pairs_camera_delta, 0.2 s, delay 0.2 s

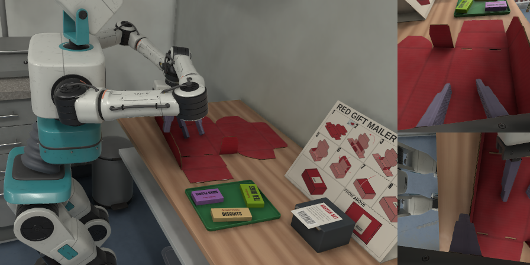R -111 -16 1463, -19 87 46, 94 3 34, 0. L -18 3 1592, 31 93 -17, -83 18 -52, 55. Base. Camera 748, 10 -89 -45

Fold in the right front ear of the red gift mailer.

R: position x=-35 y=+1 z=-12 rotation rx=-2.1 ry=-0.2 rz=-0.9 | L: position x=-8 y=+16 z=+8 rotation rx=+1.6 ry=+0.0 rz=+1.6 grip=+1 | base forward=+0 left=+0 turn_left=+0.0
